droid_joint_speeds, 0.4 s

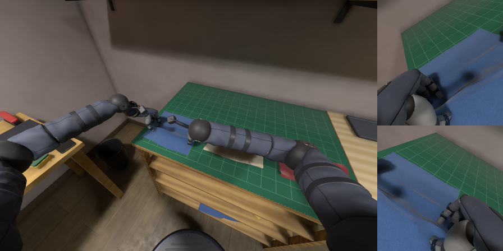R joints 63 23 -77 109 30 -94 101, 527 -11 813, 6 22 -97, 94 -33 -2, 13, tips 16 27 123, 16 67 124, 6 44 70, -10 40 63, -21 39 56. L joints 71 46 -77 87 81 -51 12, 612 170 813, -12 -17 -98, -87 49 2, 15, tips 16 -26 123, 16 -68 124, 7 -44 71, -10 -40 62, -21 -40 56. Torso joints 591. Base. Head 0 45. Camera 131 0 1305, 71 0 -71, 0 -100 0

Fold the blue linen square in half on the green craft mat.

[0.00, 0.00, 0.01, -0.02, 0.01, 0.00, -0.01, 0.73, 0.000, 0.005, 0.000, 0.000, 0.008, 0.000, 0.000, -0.003, 0.000, 0.000, 0.000, 0.002, 0.000, 0.000, 0.002, 0.01, -0.01, -0.01, -0.01, -0.01, -0.02, 0.00, 0.73, 0.000, -0.009, -0.001, -0.001, -0.004, 0.001, 0.000, 0.001, -0.001, 0.000, 0.000, 0.002, 0.000, 0.000, 0.000, 0.000, -0.001, 0.000, 0.003, 0.00, 0.00]
